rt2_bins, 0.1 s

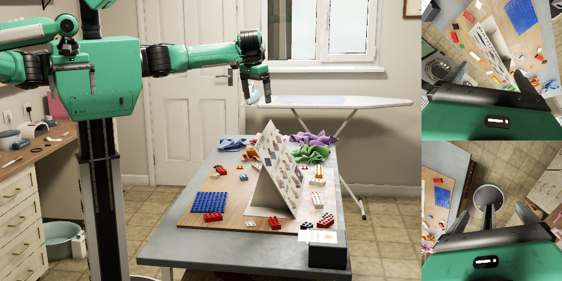R 404 -130 1347, 0 0 -100, 0 -100 0, 110. L 450 501 1274, -1 14 -99, -98 -19 -1, 110. Base. Camera 1979 -308 1604, -89 36 -27, 39 92 -3

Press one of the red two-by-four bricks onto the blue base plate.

0 128 128 128 128 128 128 0 127 144 123 130 127 155 0 128 128 128
